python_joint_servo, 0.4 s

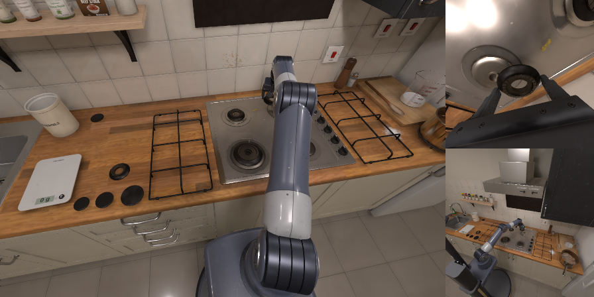R joints 19 71 27 -2 62 6, 758 -246 69, 31 -14 -94, 41 91 0, 87. Torso joints 566. Base. Head -10 52. Camera 16 140 675, 61 -11 -79, -17 -99 0
arm.servo_j([0.331, 1.240, 0.477, -0.032, 1.078, 0.101])
arm.gripper.move(0.087)
torso.move(0.566)
base.move(0.000, 0.000, 0.000)
head.move(-0.173, 0.906)

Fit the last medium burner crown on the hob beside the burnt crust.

arm.servo_j([0.416, 1.252, 0.518, 0.001, 1.024, 0.005])
arm.gripper.move(0.076)
